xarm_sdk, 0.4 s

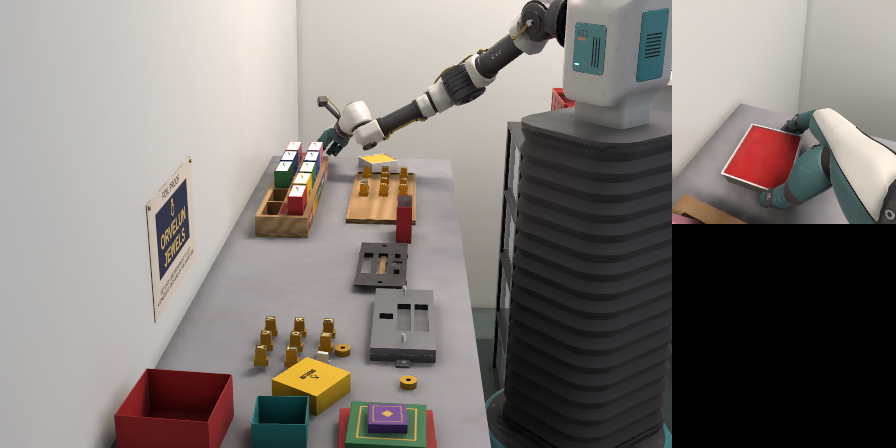R 255 -833 27, 46 -36 -81, -61 -79 0, 81, tips 15 -1 125, 24 95 126, 7 95 125, -9 40 58, -21 40 53. Base. Camera 1690 1299 738, -54 -77 -34, -82 58 0
arm.set_servo_cartesian([255.0, -833.0, 27.0, 180.0, -36.0, -37.9])
arm.set_gripper_position(713)
arm.move_thumb(14.8, -0.6, 125.1)
arm.move_index(23.6, 95.0, 126.2)
arm.move_middle(6.8, 94.7, 125.1)
arm.move_ring(-9.5, 40.0, 58.4)
arm.move_little(-21.1, 39.6, 52.9)
base.move(0.0, 0.0, 0.0)

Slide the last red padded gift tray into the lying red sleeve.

arm.set_servo_cartesian([237.1, -855.5, 57.9, 171.4, -32.2, -28.0])
arm.set_gripper_position(579)
arm.move_thumb(15.0, 12.5, 126.0)
arm.move_index(23.2, 89.6, 126.9)
arm.move_middle(5.8, 86.7, 125.1)
arm.move_ring(-10.5, 41.0, 56.6)
arm.move_little(-21.4, 41.4, 51.1)
base.move(0.2, 0.2, 0.0)
